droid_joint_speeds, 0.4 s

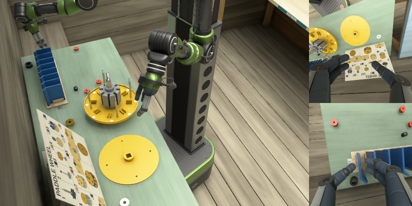R joints 42 26 56 -35 -82 -113, 414 -600 149, -18 20 -96, 34 93 13, 22, tips 0 -20 146, 12 19 147, -12 19 147. L joints 16 -8 140 -8 -89 -142, 445 298 392, 26 -22 -94, 64 76 0, 52, tips 0 35 145, 12 -34 146, -12 -34 147. Torso joints 816. Base. Camera 932 955 1230, -45 -54 -71, -76 65 -1

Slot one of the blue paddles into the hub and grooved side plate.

[0.00, 0.01, -0.06, 0.00, 0.04, 0.03, 0.83, 0.000, 0.000, 0.000, 0.000, 0.000, 0.000, 0.000, 0.000, 0.000, 0.00, 0.00, -0.01, 0.00, 0.00, 0.00, 0.58, 0.000, 0.000, 0.000, 0.000, 0.000, 0.000, 0.000, 0.000, 0.000, 0.000, 0.000, 0.000, 0.000]
